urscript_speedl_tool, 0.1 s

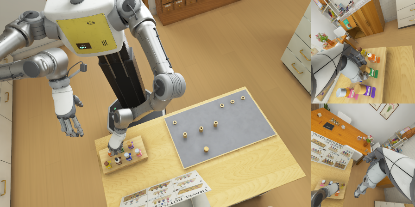R -376 706 369, 0 100 0, 5 0 -100, 104, tips 9 -10 133, 25 112 135, 7 113 135, -11 113 131. L -360 1160 411, 0 100 1, 52 -1 85, 27, tips 15 -29 134, 26 -73 136, 7 -72 135, -11 -44 67. Base. Camera 1253, -11 86 50, 99 13 0

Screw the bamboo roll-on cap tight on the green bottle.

speedl(in_tool([0.004, -0.002, -0.001, 0.00, 0.00, 0.00]), a=5) # right
rq_move(0) # right
set_thumb([0.000, 0.000, 0.000]) # right
set_index([0.000, 0.000, 0.000]) # right
set_middle([0.000, 0.000, 0.000]) # right
set_ring([0.000, 0.000, 0.000]) # right
speedl(in_tool([-0.008, 0.001, 0.003, 0.01, 0.01, -2.10]), a=5) # left
rq_move(188) # left
set_thumb([0.000, 0.000, 0.000]) # left
set_index([0.000, 0.000, 0.000]) # left
set_middle([0.000, 0.000, 0.000]) # left
set_ring([0.000, 0.000, 0.000]) # left
set_base([0.000, 0.000, 0.00])
